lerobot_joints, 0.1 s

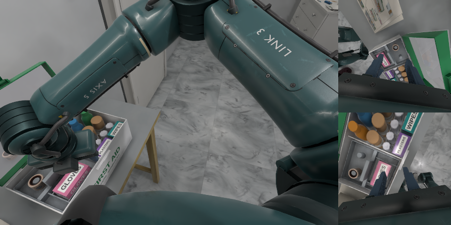R joints 109 -7 -111 100 -90 70 112, 366 94 169, 26 -2 -96, -10 -100 0, 42. L joints 134 59 -121 118 -68 88 -28, 381 262 300, 0 1 -100, 99 17 0, 54. Torso joints 426. Base. Head -22 47. Camera 102 -31 554, 63 -26 -73, -38 -92 0
{"right_j1.pos": 108.7, "right_j2.pos": -7.0, "right_j3.pos": -111.1, "right_j4.pos": 100.5, "right_j5.pos": -90.1, "right_j6.pos": 69.6, "right_j7.pos": 112.1, "right_grip.pos": 38, "left_j1.pos": 133.8, "left_j2.pos": 58.8, "left_j3.pos": -121.3, "left_j4.pos": 117.7, "left_j5.pos": -68.1, "left_j6.pos": 87.7, "left_j7.pos": -27.9, "left_grip.pos": 49, "t1.pos": 426.4, "forward.pos": 0.0, "left.pos": 0.0, "turn_left.pos": 0.0, "pan.pos": -22.5, "tilt.pos": 47.1}

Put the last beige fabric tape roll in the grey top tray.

{"right_j1.pos": 108.7, "right_j2.pos": -7.1, "right_j3.pos": -111.1, "right_j4.pos": 100.4, "right_j5.pos": -90.0, "right_j6.pos": 69.7, "right_j7.pos": 112.0, "right_grip.pos": 38, "left_j1.pos": 133.9, "left_j2.pos": 58.9, "left_j3.pos": -121.3, "left_j4.pos": 117.8, "left_j5.pos": -68.2, "left_j6.pos": 87.6, "left_j7.pos": -27.9, "left_grip.pos": 49, "t1.pos": 426.4, "forward.pos": -19.6, "left.pos": 16.7, "turn_left.pos": -5.8, "pan.pos": -22.4, "tilt.pos": 47.1}
